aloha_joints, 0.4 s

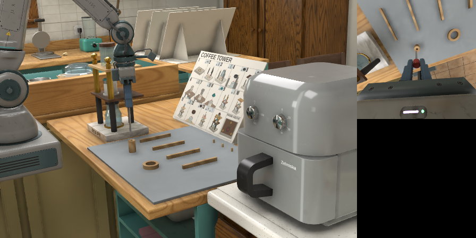R joints 4 9 -15 129 4 42 -4, 405 -108 1065, 1 0 -100, -29 -96 0, 17. Torso joints 599. Base. Camera -154 -1482 1422, 46 85 -27, 87 -48 -5
[0.067, 0.153, -0.258, 2.246, 0.065, 0.737, -0.076, 0.15, 0.599, 0.000, 0.000, 0.000]

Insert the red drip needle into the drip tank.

[-0.037, 0.000, -0.177, 2.101, 0.001, 1.032, -0.022, 0.00, 0.599, 0.000, 0.000, 0.000]
